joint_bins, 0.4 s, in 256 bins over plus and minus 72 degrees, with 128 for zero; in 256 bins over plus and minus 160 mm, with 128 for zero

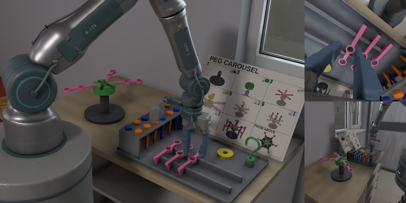R joints 40 45 112 0 23 -42, 411 -320 65, -1 0 -100, -4 100 0, 38. Torso joints 243. Base. Camera -744 -704 835, 82 37 -44, 43 -90 3

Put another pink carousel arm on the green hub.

128 134 127 128 123 128 107 128 128 128 128
